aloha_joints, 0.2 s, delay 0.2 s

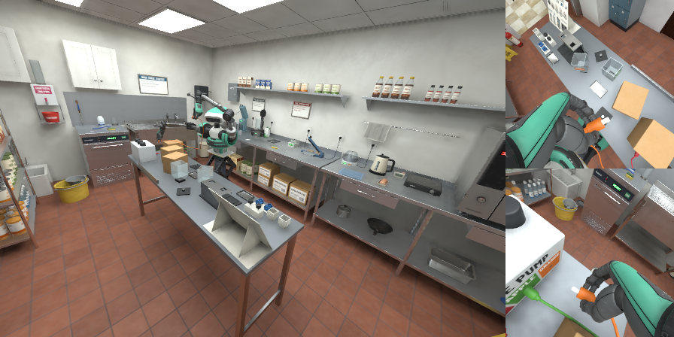R joints 101 100 -88 95 -112 87 -92, 382 -630 1024, 17 24 -95, -1 -97 -25, 16, tips 15 30 124, 23 61 125, 6 60 125, -10 43 56, -22 41 51. L joints 160 18 -102 72 -47 113 -51, 371 24 1400, 2 -51 -86, -34 -81 48, 16, tips 15 -31 124, 24 -61 125, 7 -62 125, -10 -43 56, -22 -42 51. Torso joints 272. Base. Camera 1564 1535 1679, -77 -50 -38, -57 81 9
[2.790, 0.316, -1.784, 1.256, -0.820, 1.977, -0.887, 0.17, 0.015, -0.031, 0.124, 0.024, -0.061, 0.125, 0.007, -0.062, 0.125, -0.010, -0.043, 0.056, -0.022, -0.042, 0.051, 1.771, 1.750, -1.542, 1.652, -1.963, 1.527, -1.598, 0.17, 0.015, 0.030, 0.124, 0.023, 0.061, 0.125, 0.006, 0.060, 0.125, -0.010, 0.043, 0.056, -0.022, 0.041, 0.051, 0.272, 0.000, 0.000, 0.000]

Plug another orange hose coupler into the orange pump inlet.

[2.734, 0.375, -1.777, 1.407, -0.668, 1.801, -0.546, 0.01, 0.017, -0.058, 0.113, 0.022, -0.048, 0.121, 0.005, -0.050, 0.119, -0.011, -0.043, 0.056, -0.021, -0.041, 0.051, 1.663, 1.701, -1.646, 1.515, -1.922, 1.334, -1.484, 0.01, 0.017, 0.057, 0.114, 0.021, 0.045, 0.119, 0.005, 0.048, 0.119, -0.010, 0.043, 0.056, -0.021, 0.041, 0.052, 0.272, 0.000, 0.000, 0.000]
